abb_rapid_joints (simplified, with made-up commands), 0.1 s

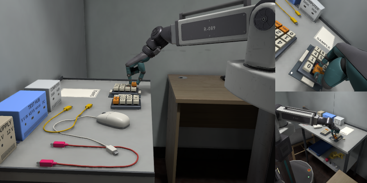R joints 71 80 16 33 -59 -63, 316 -488 58, 0 0 -100, 94 -35 0, 1, tips 15 32 121, 16 63 122, 7 33 70, -8 28 64, -17 31 56. Torso joints 692. Base. Camera 622 562 350, -28 -91 -29, -96 29 2
MoveAbsJ [71.1,80.3,16.0,32.8,-59.3,-62.5], v10, fine, tool0;
g_MoveTo 0.9;
Set_thumb [14.9,32.0,121.3];
Set_index [15.6,62.9,122.3];
Set_middle [7.1,32.8,70.5];
Set_ring [-7.7,28.5,64.0];
Set_little [-16.7,31.5,55.9];
Set_torso [691.8];
Set_base [0.0,0.0,0.0];

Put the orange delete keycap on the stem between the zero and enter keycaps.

MoveAbsJ [71.0,79.9,15.6,32.8,-58.6,-62.2], v20, fine, tool0;
g_MoveTo 0.0;
Set_thumb [16.9,44.0,117.3];
Set_index [17.6,50.9,119.3];
Set_middle [7.1,32.3,71.1];
Set_ring [-7.9,28.6,63.3];
Set_little [-15.9,31.1,57.5];
Set_base [0.0,-0.2,0.0];
